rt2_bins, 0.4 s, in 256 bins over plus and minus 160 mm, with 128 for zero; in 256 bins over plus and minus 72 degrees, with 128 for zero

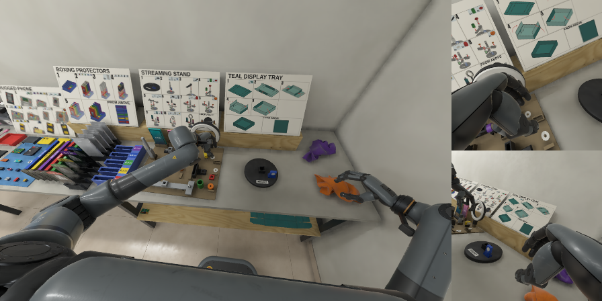R 430 -404 183, 32 50 -81, 82 28 49, 36, tips 17 20 124, 26 73 125, 6 73 125, -15 73 121. L 578 118 162, 1 -32 -95, -100 -1 0, 41, tips 17 -18 123, 26 -76 125, 6 -76 125, -13 -40 67. Head 6 50. Camera 127 8 708, 64 7 -77, 10 -99 0

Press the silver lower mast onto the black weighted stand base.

0 128 128 128 128 128 128 159 128 128 128 128 128 128 128 128 128 128 128 128 136 216 141 126 128 128 146 128 128 128 128 128 128 128 128 128 128 128 128 128 128
